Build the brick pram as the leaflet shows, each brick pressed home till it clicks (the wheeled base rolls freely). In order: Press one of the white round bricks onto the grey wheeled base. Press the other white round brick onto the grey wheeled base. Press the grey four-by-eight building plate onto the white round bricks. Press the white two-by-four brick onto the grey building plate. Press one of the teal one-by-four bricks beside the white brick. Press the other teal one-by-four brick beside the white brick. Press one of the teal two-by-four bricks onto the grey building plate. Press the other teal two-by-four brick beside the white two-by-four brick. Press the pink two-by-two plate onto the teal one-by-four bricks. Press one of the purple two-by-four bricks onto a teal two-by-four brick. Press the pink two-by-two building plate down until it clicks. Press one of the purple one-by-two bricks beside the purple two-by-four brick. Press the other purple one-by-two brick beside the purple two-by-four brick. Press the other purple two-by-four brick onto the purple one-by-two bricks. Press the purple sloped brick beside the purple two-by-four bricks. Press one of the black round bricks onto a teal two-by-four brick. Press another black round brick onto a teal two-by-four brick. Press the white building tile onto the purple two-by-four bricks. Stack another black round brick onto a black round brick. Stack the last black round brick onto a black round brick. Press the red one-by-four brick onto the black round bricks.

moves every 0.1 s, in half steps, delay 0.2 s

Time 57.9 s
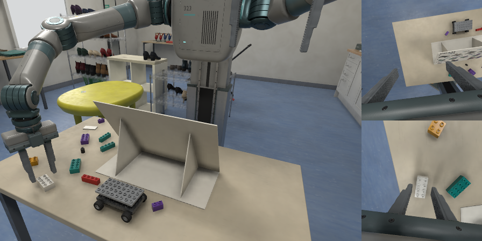C525 R392622389500600500564500577050e388516466 L546515367500600500408500539128e627462390

R502544499
R502548499500498500500
R502532499
R502514499
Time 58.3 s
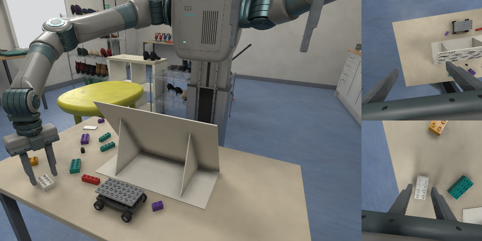C525 R392626389500600500564500577050e389518465 L546515367500600500408500539128e627462390

R501504502500500500500
hold
hold
hold
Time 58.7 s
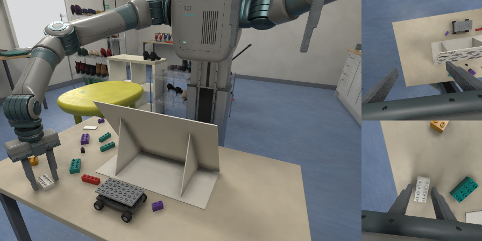C525 R392629388500600500563500577050e391521464 L546515367500600500408500539128e627462390

R501498502500500500464
hold
hold
hold
hold
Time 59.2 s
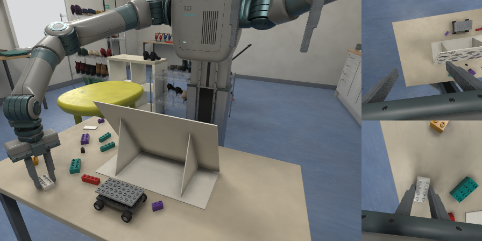C525 R392629388500600500564500577034e391521464 L546515367500600500408500539128e627462390

hold
R519458497500498500500
R542424490500496500500
R579410480500490500500
R610426473500486500500e518458464
R633448466500484500500e536472448
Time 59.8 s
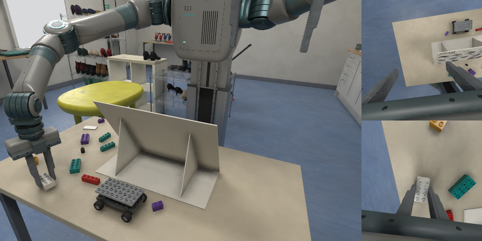C525 R394625388500600500563500578031e390518464 L546515367500600500408500539128e627462390

R640460462500484500500e549478437
R646466460500482500500
R645468462500482500500
R646468464500482500500
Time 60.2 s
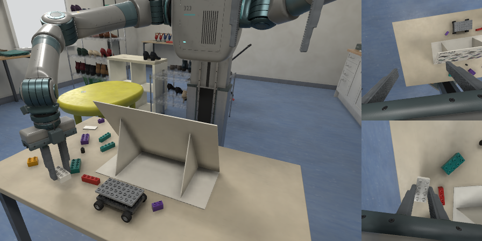C525 R410616384500600500558500582031e394512458 L546515367500600500408500539128e627462390

R646468464499482498500e572492434
R645468462499484498500
R641472464499484498500
R623492469500486500500
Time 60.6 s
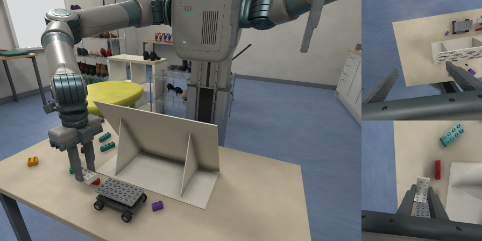C525 R433611377500600500549500587031e403510449 L546515367500600500408500539128e627462390

R597514475500488500500
R560528485500492500500
R529526494
R509516500
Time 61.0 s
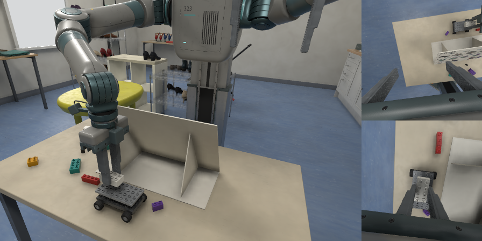C525 R456608371500600500541500591031e415510440 L546515367500600500408500539128e627462390

hold
hold
hold
hold
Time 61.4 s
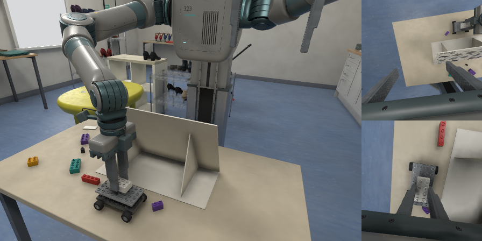C525 R460612370500600500539500592031e419513438 L546515367500600500408500539128e627462390

hold
hold
R497498504
hold
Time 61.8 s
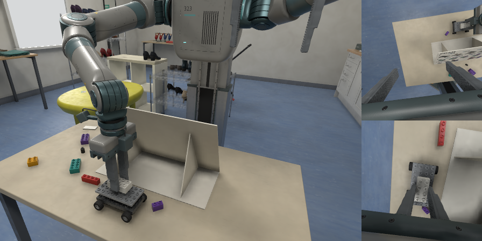C525 R460612370500600500539500592031e419513438 L546515367500600500408500539128e627462390

R497498504
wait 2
R499502503
R498506501
R500508500
R500506500
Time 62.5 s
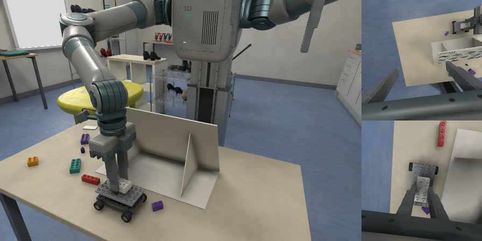C525 R460612370500600500539500592031e419513438 L546515367500600500408500539128e627462390

R501504502
R499502503
R499502503
R499502503e507500496
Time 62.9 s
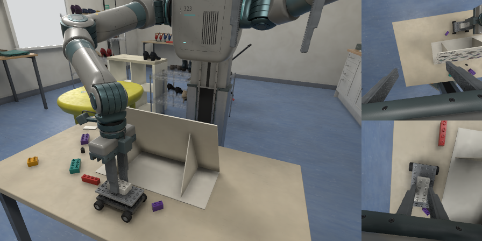C525 R460613370500600500539500592031e419514438 L546515367500600500408500539128e627462390

R499506503
R499508503
R499514503
R499518503
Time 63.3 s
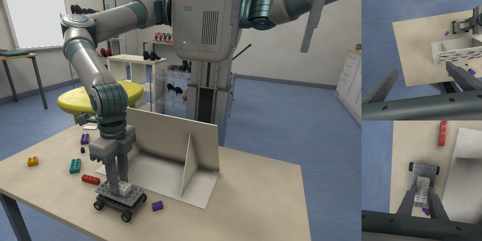C525 R460614370500600500539500592031e420514438 L546515367500600500408500539128e627462390

R497522504
R497526504
hold
R496526504
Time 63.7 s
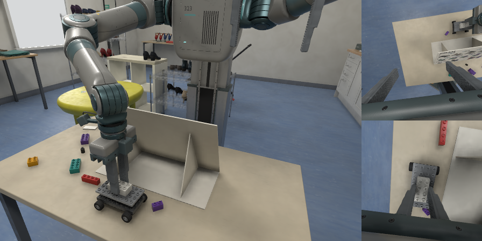C525 R460614369500600500539500592031e420514438 L546515368500600500408500539128e627462390

hold
hold
R497510504
R499500503
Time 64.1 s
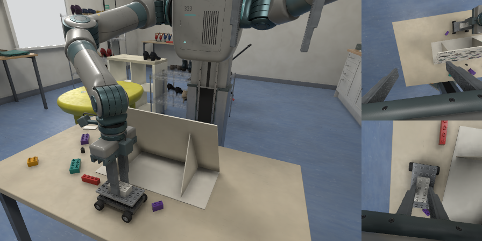C525 R460615369500600500539500592031e420515438 L546515368500600500408500539128e627462389

R499498503
R499498503500500500511
hold
hold
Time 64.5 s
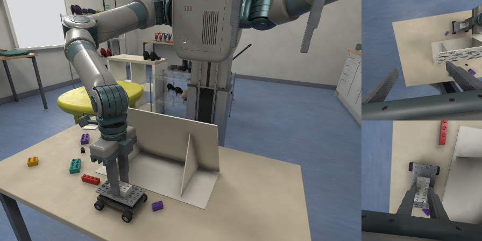C525 R460615369500600500539500592031e420515438 L546515367500600500408500539128e627462389

hold
R500492504
R499478503
R496458504
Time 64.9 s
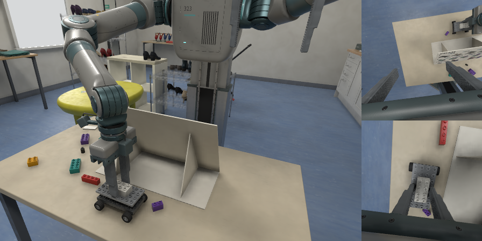C525 R460615369500600500539500592042e420515438 L546515367500600500408500539128e627462390

R479430515e469454509
R455410530500500500540
R419414548
R395434562
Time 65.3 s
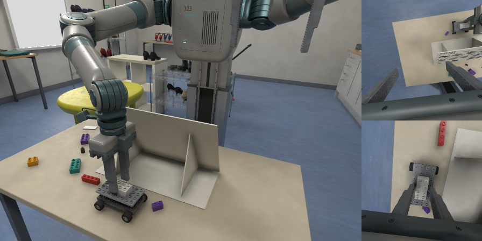C525 R460611370500600500539500592042e418512438 L546515367500600500408500539128e627462390

R377456571e399466576
R370466575e404470580
R368472576e408472587
R369470578e414476591
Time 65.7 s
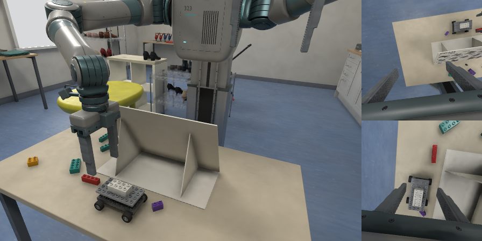C525 R446598378500600499539501592082e403503447 L546515367500600500408500539128e627462390

R370474579e417480598
R373476585e425482596
R386486598
R408500614
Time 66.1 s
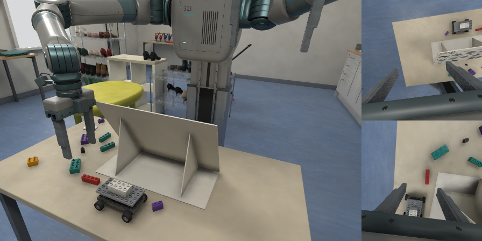C525 R427595388500600500539500592082e388498462 L546515367500600500408500539128e627462390

R439516632500498500500
R466530641
R493542645e456512603
R511548645
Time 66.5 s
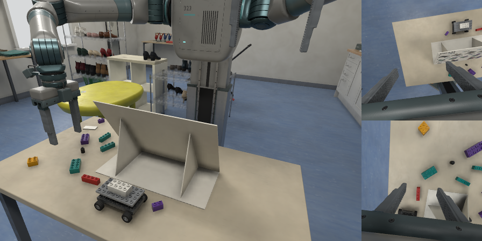C525 R410593403500600500539500592082e376497480 L546515367500600500408500539128e627462390

R525552642
R531554641
R534556642
R534556642e486528579
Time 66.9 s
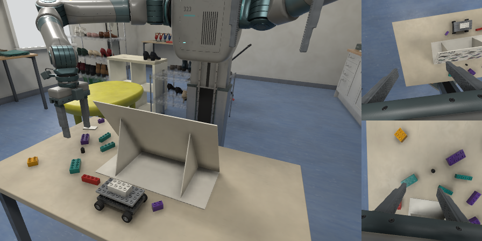C525 R408601428500600499538501592082e369499497 L546515367500600500408500539128e627463390

R534556642e491526574
R535556635
R529566615
R521572586
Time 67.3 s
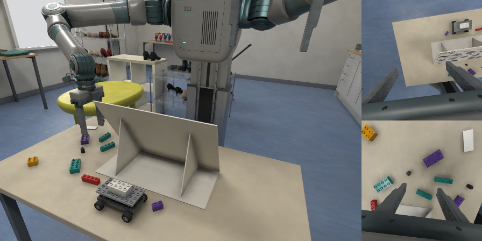C525 R413610450500600499539501592082e366503511 L546515367500600500408500539128e627462390

R515556551
R506534526
hold
hold
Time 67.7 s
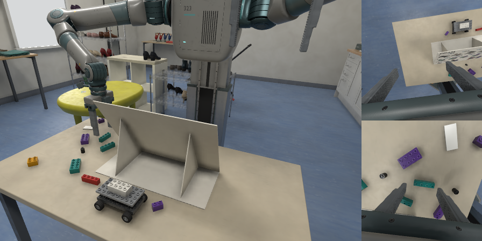C525 R417620466500600499539500592082e366509518 L546515367500600500408500539128e627462390

hold
R501498502501498502500
hold
hold
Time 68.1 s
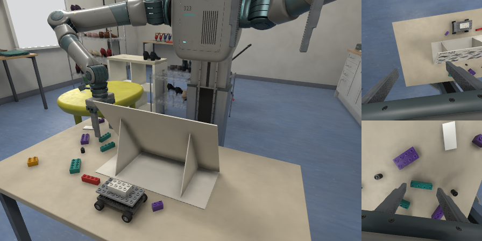C525 R417622467500600500539500592082e366510519 L546515367500600500408500539128e627462389

R503498501500500500500
hold
hold
R504498498
hold
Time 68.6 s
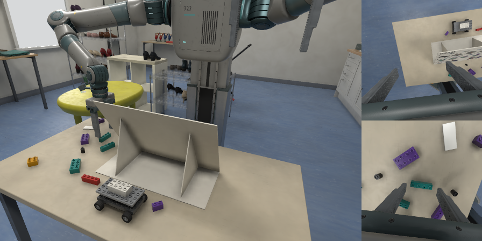C525 R417622467500600500538500593082e366510518 L546515367500600500408500539128e627462389

hold
hold
hold
R501524502
R501544502500502500500
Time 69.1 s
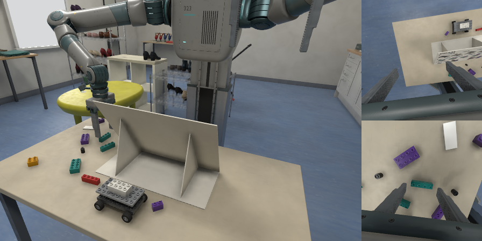C525 R417622467500600500538500592082e366510518 L546515367500600500408500539128e627462389

R501548502
R500532500
R500514500
hold
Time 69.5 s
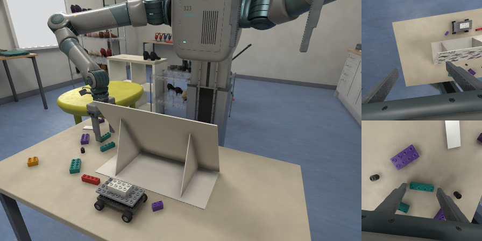C525 R417627467500600500539500592082e367513516 L546515367500600500408500539128e627462389

R501500502
hold
R501498502500500500464
hold
hold
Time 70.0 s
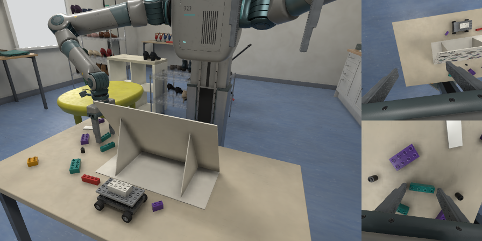C525 R417629466500600500539500592082e367514516 L546515367500600500408500539128e627462389

hold
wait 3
R501456497500498500500
R500414491500496500500
R494388462500486500500e488438499
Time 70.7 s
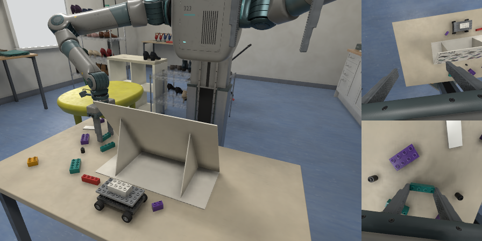C525 R417629466500600500539500592063e367514516 L546515367500600500408500539128e627462389

R488392437500476500500e494438471
R482410404500464500500
R478426386500458500500
R476436373500454500500
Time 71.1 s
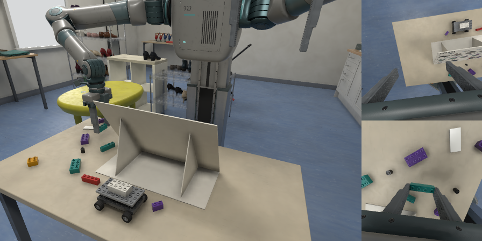C525 R416613460500600500531500595063e366506517 L546515368500600500408500539128e627462389

R475442371500452500500
R475442371498452501500
R475442371498452501500e523466412
R477444370498452501500e529466407
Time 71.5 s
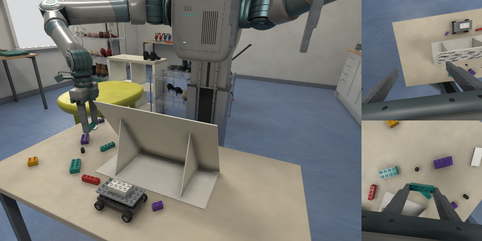C525 R412603440500600501507499600063e367500505 L546515367500600500408500539128e627462389

R481446370498452501500
R498452369498448501500
R521462373498444501500
R554476381498442501500
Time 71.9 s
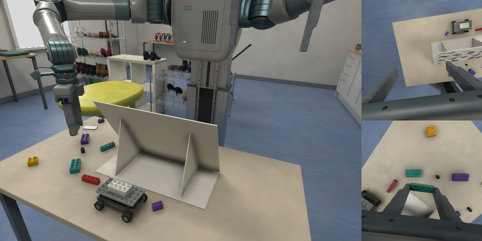C525 R409595420500600500480500598063e371494491 L546515367500600500408500539128e627462390

R580488392498440501500e566502383 Le495502498
R603502407498442501500e572510385
R615512421498446501500e576514390
R622518431498448501500e577522400
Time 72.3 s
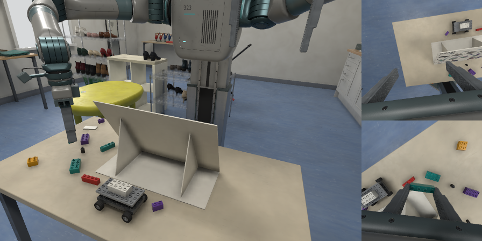C525 R416591401500600500451500587063e379493474 L546515367500600500408500539128e627462390

R626522438498452501500e582522405
R628524444499452498500
R629526446499452498500
R629526446499452498500
